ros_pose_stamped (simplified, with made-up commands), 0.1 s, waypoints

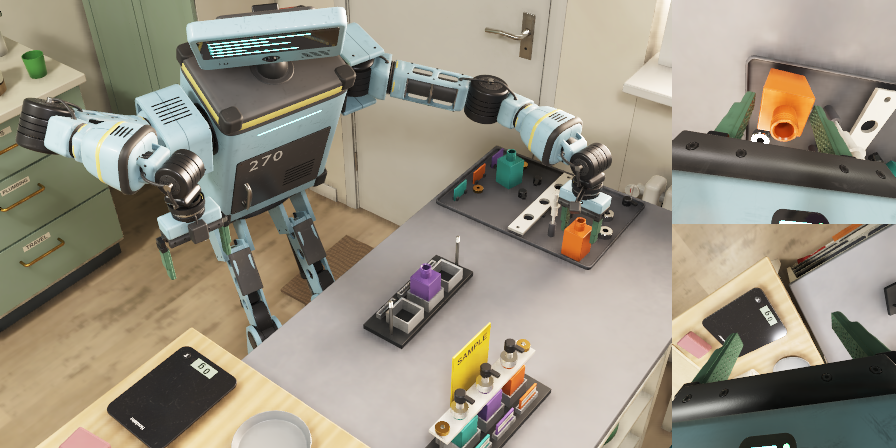R 403 -362 324, 0 0 -100, 0 100 0, 110. L 598 531 72, 0 0 -100, -98 -22 0, 68. Base. Camera 1574 -738 1362, -67 40 -63, 55 83 -6
right_pose: {position: {x: 0.4025, y: -0.3620, z: 0.3242}, orientation: {x: 0.000, y: 1.000, z: 0.000, w: 0.001}}
right_gripper: {position: 0.1100}
left_pose: {position: {x: 0.5977, y: 0.5311, z: 0.0723}, orientation: {x: -0.781, y: 0.625, z: -0.002, w: 0.001}}
left_gripper: {position: 0.0680}
base: {forward: 0.0000, left: 0.0000, turn_left: 0.000}

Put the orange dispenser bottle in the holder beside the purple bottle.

right_pose: {position: {x: 0.4025, y: -0.3620, z: 0.3241}, orientation: {x: 0.000, y: 1.000, z: 0.000, w: 0.000}}
left_pose: {position: {x: 0.5976, y: 0.5313, z: 0.0729}, orientation: {x: -0.781, y: 0.624, z: -0.002, w: 0.002}}
left_gripper: {position: 0.0280}
base: {forward: -0.0002, left: 0.0002, turn_left: 0.001}
